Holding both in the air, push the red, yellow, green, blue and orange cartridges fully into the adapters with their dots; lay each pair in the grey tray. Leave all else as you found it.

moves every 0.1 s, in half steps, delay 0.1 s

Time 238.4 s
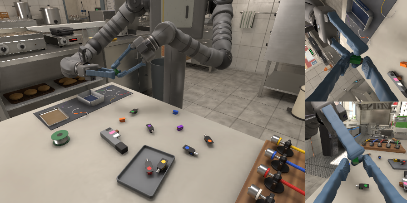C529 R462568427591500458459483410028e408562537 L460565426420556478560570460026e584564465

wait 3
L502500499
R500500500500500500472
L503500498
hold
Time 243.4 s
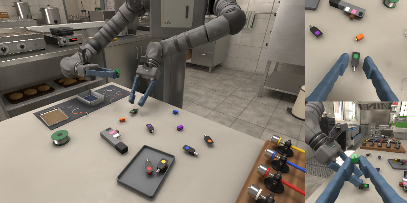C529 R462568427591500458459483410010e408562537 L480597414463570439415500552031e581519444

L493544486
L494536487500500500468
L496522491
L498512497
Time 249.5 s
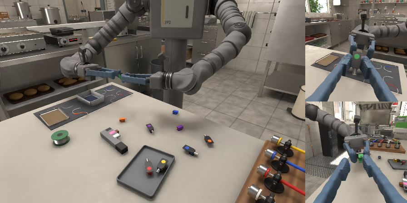C529 R461568427591500458459483410028e408562537 L471570417405508531532511594018e592532445

L554544359527420443500
L550542364526412446500
L550540367525406452500
L549538370521402457500
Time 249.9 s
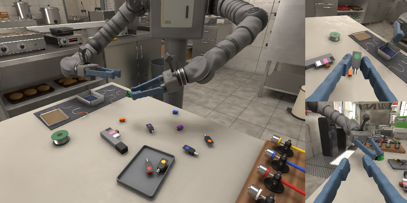C529 R461568427591500458459483411028e408562537 L480577394407537493489492599018e602517442

L552538370517398462500
L555540368512396465500e349398516
L555538368507398471500e326434529
L551534376500408478500e339490534
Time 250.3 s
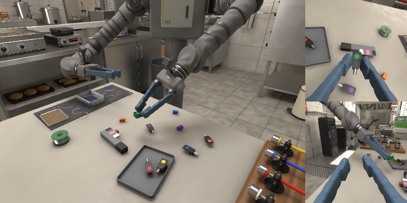C529 R462568427591500458459483410028e408562537 L489585371435559453435488575018e588499441

L543532386495418482500e370550533
L534538407495434486500e407598530
R500500500 L524548428495448489500e429632534
L519554446496460493500e437644543
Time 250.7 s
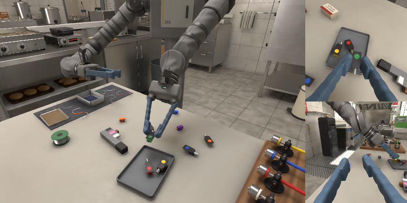C529 R461568427591500458459483410028e408562537 L497591351472564429406497534018e566504446

L513558469e447630546
L508552487497488499500e459600543
L503536498497496499500
L500518500
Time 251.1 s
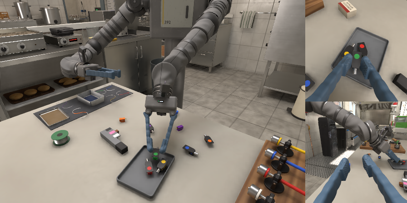C529 R461568427591500458459483410028e408562537 L500600344487564424401500517018e557525453

hold
hold
hold
L500500500500500500510
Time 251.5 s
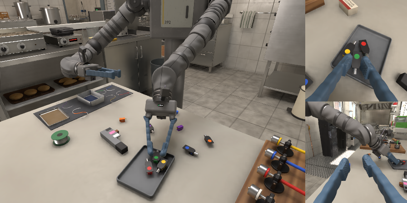C529 R462568427591500458459483410028e408562537 L500602344488564424401501516018e555528455

L500500500500500500506
hold
hold
hold
hold
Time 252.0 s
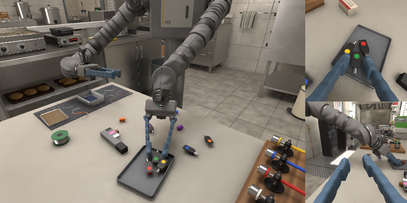C529 R462568427591500458459483410028e408562537 L500602344488564424401501516025e555529455

hold
L502480499502502499500
L503454501502504499500e544446465
L528444505508516497500e599422440
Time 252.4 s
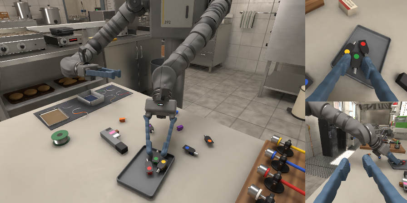C529 R461568427591500458459483410028e408562537 L500601344487564424401501517024e556528454

L557456517515534494500e652422433
L583468523519548492537e677432440
L592488529520556494500
L596506531518558495500
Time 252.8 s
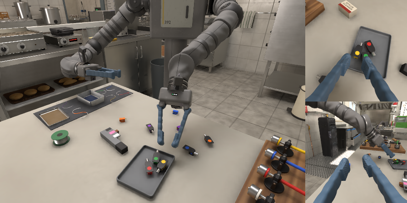C529 R462568427591500458459483410028e408562537 L510594346477570433407503536024e577515444

L592516529517552496500
L586518526512542499500
L562516521507528500500
hold
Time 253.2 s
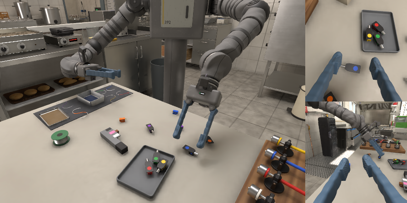C529 R461568427591500458459483411028e408562537 L525596351461576448420501561061e601513441

L512504507503506501500
hold
L503502501
hold
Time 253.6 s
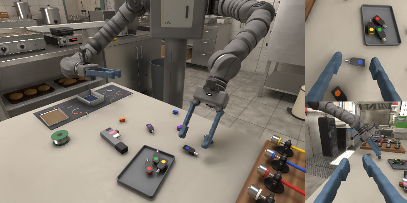C529 R462568427591500458459483410028e408562537 L528597352459576451423500564061e606514442

hold
L497518495
L492536491
L489544488
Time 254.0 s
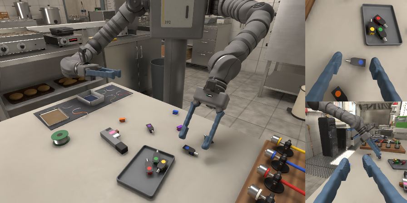C529 R462568427591500458459483410028e408562537 L528598352459577451423500564061e606515442

L489538488
hold
L498512497
hold
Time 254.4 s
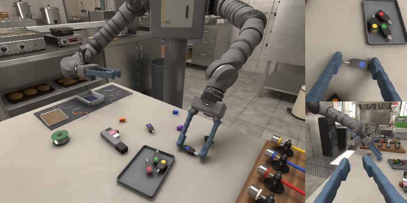C529 R462568427591500458459483410028e408562537 L527604350459577451423500564061e601522443

L500502500500500500480
hold
hold
hold
hold
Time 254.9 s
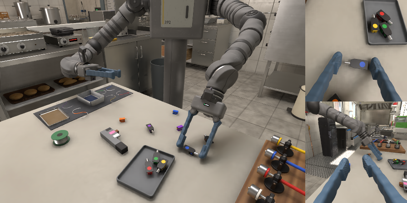C529 R462568427591500458459483410028e408562537 L527604350459577451423500564061e601522443

hold
L500496500
L500476500
L496456505500502500500e513462494
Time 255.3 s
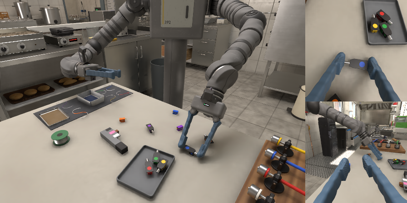C529 R462568427591500458459483410028e408562537 L527604350459577451423500564048e601522443

L478456525500506500500
L458468548500508500500
L439476570500512500500
L433478579500512500500
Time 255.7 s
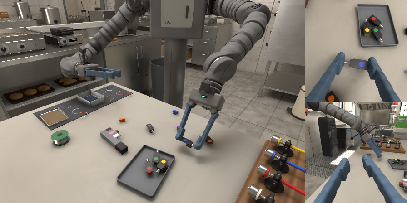C529 R462568427591500458459483410028e408562537 L523598354457576452425500566048e603515442

L444504567502512499500
L463536545
L481552522
L494548509
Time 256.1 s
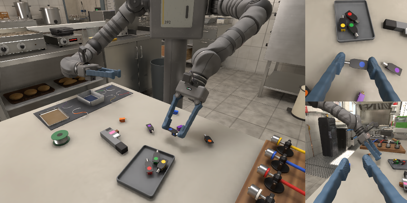C529 R462568427591500458459483410028e408562537 L513598365455577454429500571048e602512441

L498530501e491514501
hold
hold
hold
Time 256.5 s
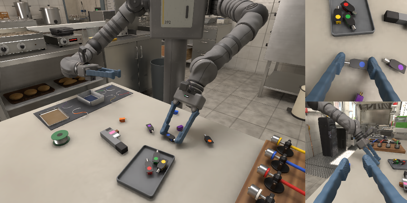C529 R462568427591500458459483410028e408562537 L513604366454577455430500571048e600516442

L500498500500500500512
hold
L500500500
hold
R504502499503498501500 L500496500498502501500
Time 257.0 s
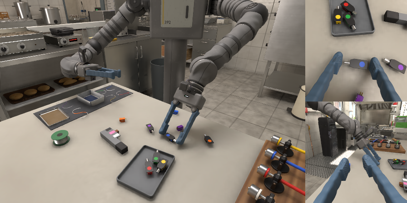C529 R462568427591500458459483410028e408562537 L513604366455577455430500571061e600515442

R526512492519496504500 L501472502496504505500
R552524484540496509511 L507444507492508513500
R576536477564496517500 L530420526484518533500
R589542474583500523500 L556408547474530554500
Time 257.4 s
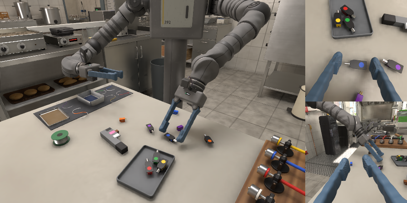C529 R465570426592506460461491408028e408560535 L513600366451574454431500572061e603514441

R590544475596504527500 L574410563462538569500
R584542477599512532500e499446406 L579416574455544572467e671554570
R573540479599520535500 L582424582451550567500e631552568
R571538480596526539500 L585430585452554557500e593540558
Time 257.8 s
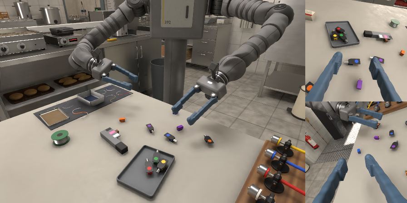C529 R481578422588537471459533415039e406552522 L524585374422543454447495585061e633518449

R569536480592534544500 L588438587454558546500e568530546
R566536479588538547500 L589444585460556534500e548522535
R566534479583544550500 L579454574470546523500e536512529
R567534481578550554500 L564466558480536513500e531510525
